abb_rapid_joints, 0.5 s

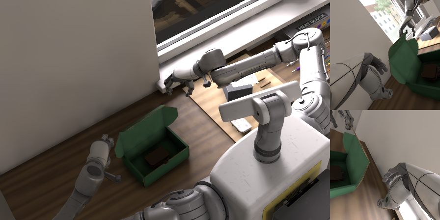R joints 57 64 -76 111 43 -32 42, 673 -190 972, 14 11 -98, 77 61 17, 54, tips 13 16 134, 26 86 135, 7 86 135, -11 44 72. L joints 47 73 -78 107 -45 -9 117, 612 198 975, 37 -28 -88, -64 61 -47, 54, tips 13 -16 134, 26 -86 135, 7 -86 135, -11 -43 71. Torso joints 798. Base. Camera -393 584 2383, 55 -36 -75, -62 -78 -8
T_ROB_R: MoveAbsJ [56.9,64.1,-75.7,110.7,42.8,-31.7,42.1], vmax, fine, tool0;
T_ROB_R: g_MoveTo 54.1;
T_ROB_R: Set_thumb [12.9,15.9,134.0];
T_ROB_R: Set_index [25.6,86.4,135.3];
T_ROB_R: Set_middle [6.9,86.1,135.4];
T_ROB_R: Set_ring [-10.9,43.5,71.7];
T_ROB_L: MoveAbsJ [46.8,72.5,-78.2,107.3,-44.9,-8.6,116.6], vmax, fine, tool0;
T_ROB_L: g_MoveTo 54.4;
T_ROB_L: Set_thumb [12.8,-15.6,134.0];
T_ROB_L: Set_index [25.9,-86.4,135.0];
T_ROB_L: Set_middle [6.7,-86.0,135.0];
T_ROB_L: Set_ring [-11.0,-43.4,70.9];
Set_torso [797.7];
Set_base [0.0,0.0,0.0];

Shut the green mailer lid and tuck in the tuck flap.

T_ROB_R: MoveAbsJ [56.8,64.2,-75.6,110.9,42.7,-31.8,42.2], vmax, fine, tool0;
T_ROB_R: g_MoveTo 54.3;
T_ROB_R: Set_thumb [13.0,15.6,134.0];
T_ROB_R: Set_index [25.7,86.9,135.2];
T_ROB_R: Set_middle [6.9,86.4,134.9];
T_ROB_R: Set_ring [-10.9,43.5,71.9];
T_ROB_L: MoveAbsJ [78.2,65.3,-108.7,90.5,-27.3,7.2,118.4], vmax, fine, tool0;
T_ROB_L: g_MoveTo 54.7;
T_ROB_L: Set_thumb [13.0,-15.7,134.0];
T_ROB_L: Set_index [25.9,-86.5,135.0];
T_ROB_L: Set_middle [6.9,-85.2,135.6];
T_ROB_L: Set_ring [-11.1,-43.7,70.6];
